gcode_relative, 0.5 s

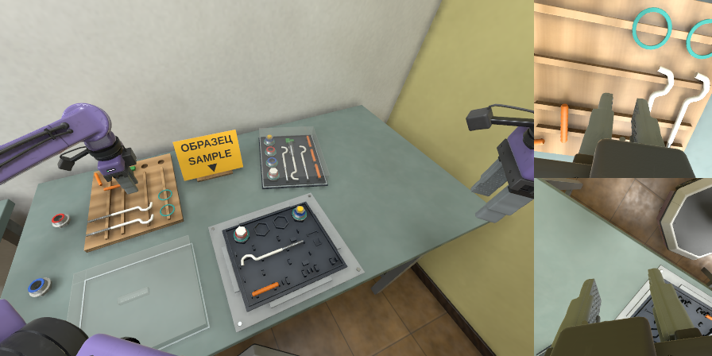R 440 -299 1110, 0 0 -100, -98 20 0, 50. L 456 484 931, 0 -1 -100, -83 -56 0, 22. Base. Camera 127 17 1432, 65 15 -74, 22 -98 0

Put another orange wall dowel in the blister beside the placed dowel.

T2 G91 G1 X12.9 Y64.6 Z-7.7
